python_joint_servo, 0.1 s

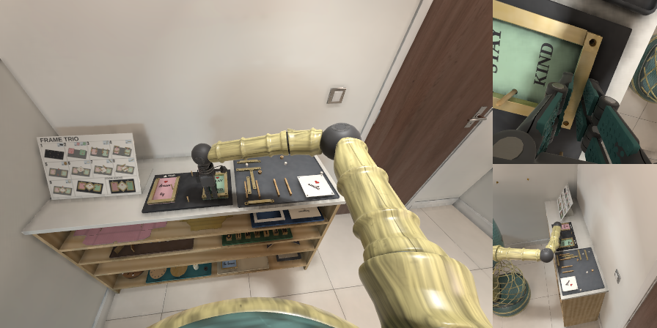R joints 90 20 76 94 88 77 -14, 731 61 50, 0 -3 -100, -100 3 0, 15. Torso joints 716. Base. Head -9 40. Camera 134 -13 724, 75 -11 -65, -15 -99 0
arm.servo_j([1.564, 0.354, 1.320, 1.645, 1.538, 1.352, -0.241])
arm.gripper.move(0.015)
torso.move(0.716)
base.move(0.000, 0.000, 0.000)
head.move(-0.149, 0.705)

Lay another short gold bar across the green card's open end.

arm.servo_j([1.554, 0.366, 1.326, 1.648, 1.539, 1.330, -0.251])
arm.gripper.move(0.000)
base.move(0.000, 0.000, 0.001)
head.move(-0.147, 0.704)
